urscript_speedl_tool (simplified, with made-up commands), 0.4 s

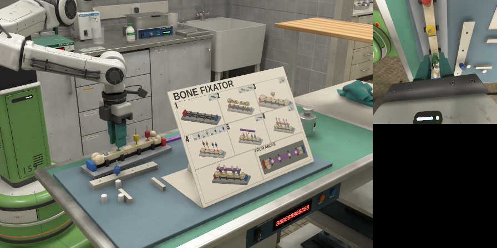R -203 513 1123, 0 100 0, 70 0 -72, 24. Base. Camera 599, 0 38 93, 100 0 0

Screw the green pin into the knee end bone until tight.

speedl(in_tool([-0.001, 0.000, -0.002, 0.00, -0.01, -1.62]), a=5)
rq_move(255)
set_base([0.000, 0.000, 0.000])
